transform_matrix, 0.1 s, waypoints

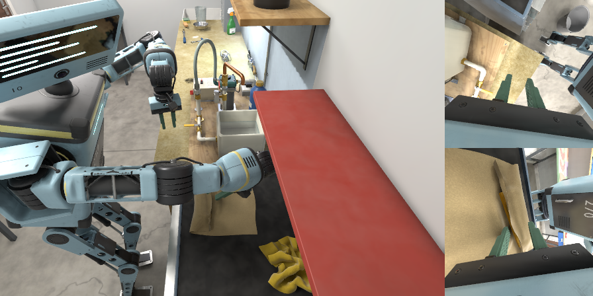R 480 -193 41, -77 9 -63, -62 8 78, 39. L 349 96 141, -1 0 -100, -99 -12 0, 30. Base. Camera 403 -738 746, 14 73 -67, 98 -19 0
right matrix: -0.119 -0.622 -0.774 0.480 -0.993 0.082 0.086 -0.193 0.010 0.778 -0.628 0.041; gripper: 0.039
left matrix: 0.124 -0.992 -0.005 0.349 -0.992 -0.124 0.002 0.096 -0.003 0.005 -1.000 0.141; gripper: 0.030
base: 0.000 0.000 0.000

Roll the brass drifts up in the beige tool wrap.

right matrix: -0.119 -0.762 -0.637 0.482 -0.993 0.089 0.079 -0.193 -0.003 0.641 -0.767 0.049; gripper: 0.070
left matrix: 0.121 -0.993 -0.005 0.349 -0.993 -0.121 -0.002 0.096 0.001 0.005 -1.000 0.141
